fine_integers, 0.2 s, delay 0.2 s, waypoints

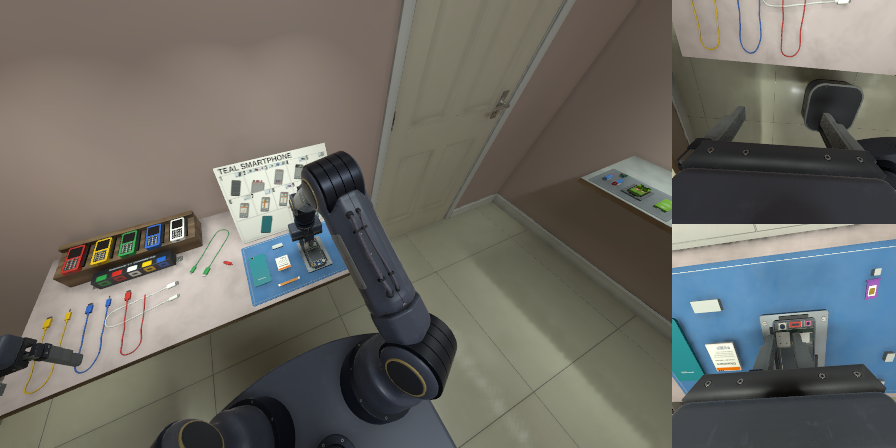R 540 -127 27, 1 4 -100, 0 -100 -4, 24. L 324 470 225, 0 0 -100, 0 -100 0, 110. Base. Head -24 50. Camera 43 -30 736, 59 -26 -76, -40 -92 0
53985,-12726,2709,-30980,65,-97,2447,32417,47008,22485,31397,1,-32,11000,0,0,0,-4148,8697

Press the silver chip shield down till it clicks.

53884,-10904,2997,-31434,-55,1,2447,32422,47020,22481,31406,1,-16,11000,-4,-4,0,-4143,8696
